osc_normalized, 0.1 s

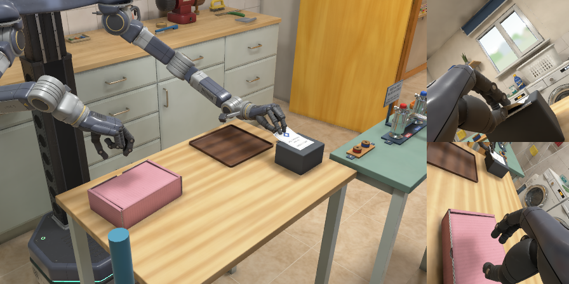R 590 -165 164, 7 12 -99, 51 85 14, 39, tips 15 19 124, 24 74 125, 6 73 125, -9 41 66, -21 39 59. L 749 374 93, 87 -2 -50, -50 1 -87, 0, tips 16 -40 123, 26 -50 125, 7 -51 124, -9 -40 60, -21 -39 54. Base. Camera 1469 -687 741, -61 63 -48, 71 70 1

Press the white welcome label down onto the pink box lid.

[0.000, 0.000, 0.000, 0.000, 0.000, 0.000, 0.49, 0.000, 0.011, 0.000, 0.000, 0.025, 0.000, 0.000, 0.019, 0.000, 0.000, 0.000, 0.000, 0.000, 0.000, 0.000, 0.001, -0.002, 0.072, -0.004, -0.014, 0.002, 1.00, 0.000, 0.000, 0.000, 0.000, 0.000, 0.000, 0.000, 0.000, 0.000, 0.000, 0.000, 0.000, 0.000, 0.000, 0.000, 0.000, 0.000, 0.000]
